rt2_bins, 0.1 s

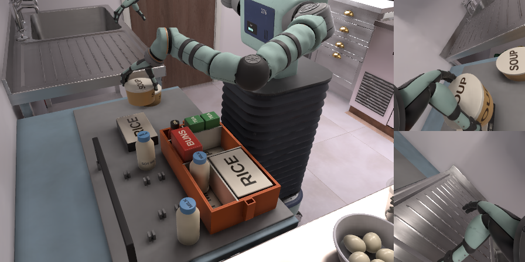R 461 -459 249, 0 1 -100, 100 -9 0, 81, tips 13 -22 96, 18 101 97, 3 101 98. L 559 3 166, 5 -4 -100, -79 61 -7, 81, tips 13 13 101, 18 -97 100, 3 -96 101. Base. Camera 780 924 649, -34 -73 -59, -91 42 0

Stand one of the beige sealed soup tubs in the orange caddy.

0 128 128 128 128 128 128 0 128 128 128 128 128 128 128 128 128 121 142 133 128 128 127 0 128 128 128 128 128 128 128 128 128 128 128 128
